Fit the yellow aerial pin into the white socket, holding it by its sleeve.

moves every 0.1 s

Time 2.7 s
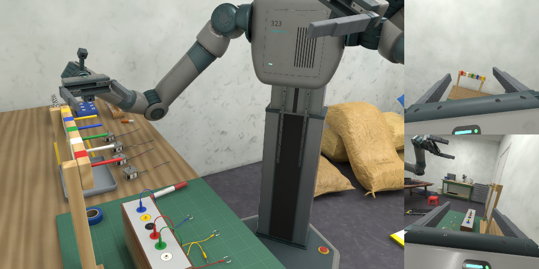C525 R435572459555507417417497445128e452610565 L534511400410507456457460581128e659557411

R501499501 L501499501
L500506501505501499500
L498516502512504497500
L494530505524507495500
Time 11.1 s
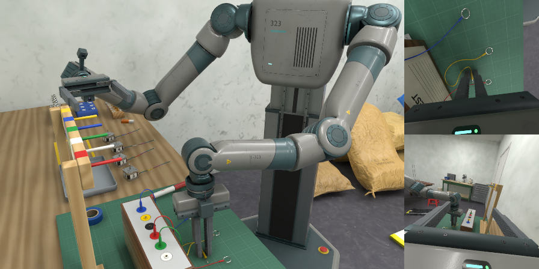C525 R435572459555507417417497445128e452610565 L499657411503600492595499531014e578593443

hold
hold
hold
hold
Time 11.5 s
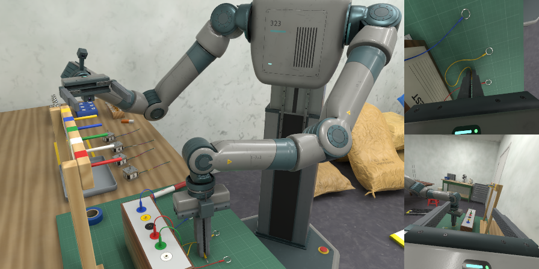C525 R435572459555507417417497445128e452610565 L499657411503600492595500531004e579593443

hold
L501491499
L501482498502498501500
L499466494509494503500
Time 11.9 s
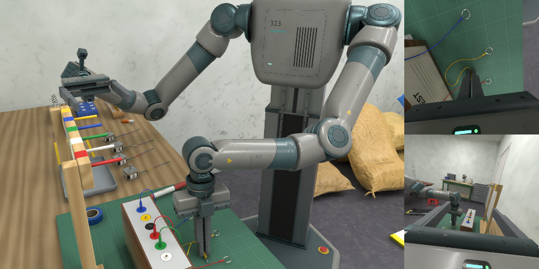C525 R435572459555507417417497445128e452610565 L499655411502600492595500531004e579592443

L498454490517489506500
L496446484523485510500
L495443480527482513500
L494445476528481515500
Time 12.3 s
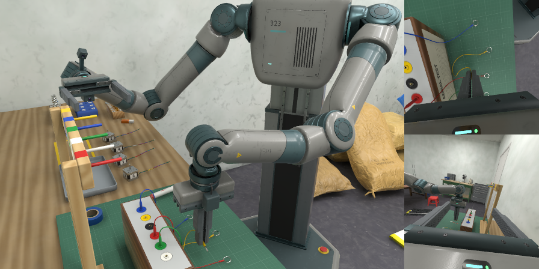C525 R435572459555507417417497445128e452610565 L498641407494599512590500544005e578585437

L494447474528480517500
L494450472527479519500
L495453471526478521500
L495457470525478523500
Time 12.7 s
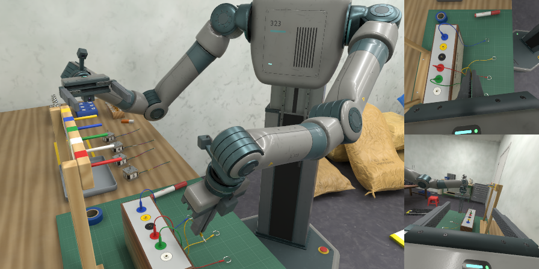C525 R435572459555507417417497445128e452610565 L496626398471588537578500563005e578575431

L496461470523477524500
L495464470522477525500
L495468471520476525500
L495472472518476527500
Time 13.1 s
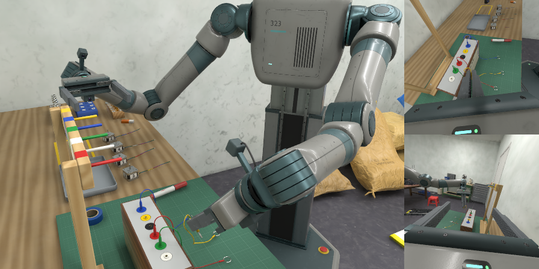C525 R435572459555507417417497445128e452610565 L494615389441567545560500580005e585575427

L494476473516475528500
L493481475514475528500e522546517
L491485476512474529500e516549525
L485492480510473529500e508552535
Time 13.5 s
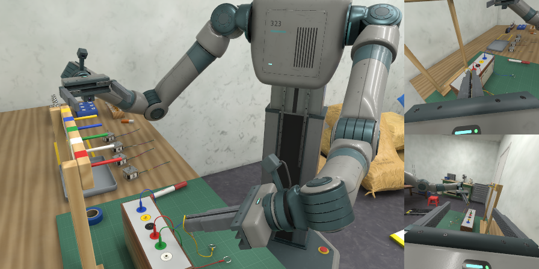C525 R435572459555507417417497445128e452610565 L491608381415539534538500593005e591588431

L480500483508472528500
L476509489505475523500
L475515493503479517500
L479516497501485510500
